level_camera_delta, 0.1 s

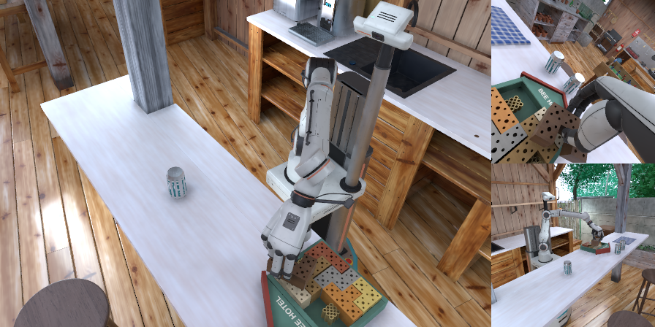R 130 977 627, -1 100 0, -53 0 -85, 33, tips 22 40 176, 34 94 178, 10 94 177, -14 60 80, -31 59 72. Base. Camera 1133, 1 69 73, 100 -1 0

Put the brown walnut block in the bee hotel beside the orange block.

R534500457499516500485t503530490i498484495m499484494r500500500l501500500 B500500500
